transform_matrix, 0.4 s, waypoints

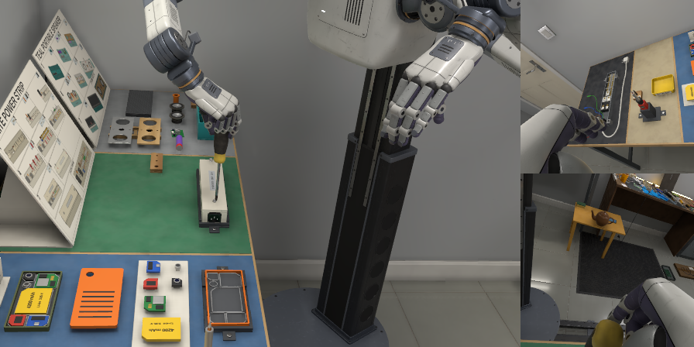R 422 -31 238, -21 -13 -97, -58 82 1, 14, tips 14 27 124, 15 67 125, 6 45 63, -10 43 56, -22 41 51. L 429 455 466, 0 0 -100, -100 0 0, 96, tips 15 12 123, 21 -106 124, 4 -106 125, -13 -107 122, -28 -104 102. Base. Camera 1181 961 846, -58 -65 -49, -78 62 10
right matrix: -0.789 -0.576 -0.213 0.422 -0.560 0.817 -0.134 -0.031 0.251 0.014 -0.968 0.238; gripper: 0.014; thumb: 0.014 0.027 0.124; index: 0.015 0.067 0.125; middle: 0.006 0.045 0.063; ring: -0.010 0.043 0.056; little: -0.022 0.041 0.051
left matrix: -0.001 -1.000 0.000 0.429 -1.000 0.001 0.001 0.455 -0.001 0.000 -1.000 0.466; gripper: 0.096; thumb: 0.015 0.012 0.123; index: 0.021 -0.106 0.124; middle: 0.004 -0.106 0.125; ring: -0.013 -0.107 0.122; little: -0.028 -0.104 0.102
base: 0.000 0.000 0.000

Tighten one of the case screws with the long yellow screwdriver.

right matrix: -0.344 -0.933 -0.102 0.423 -0.905 0.359 -0.230 -0.030 0.252 0.013 -0.968 0.237; gripper: 0.001; thumb: 0.017 0.051 0.116; index: 0.019 0.043 0.116; middle: 0.006 0.045 0.064; ring: -0.010 0.042 0.057; little: -0.022 0.041 0.052
left matrix: -0.001 -1.000 0.000 0.428 -1.000 0.001 0.000 0.455 0.000 0.000 -1.000 0.466
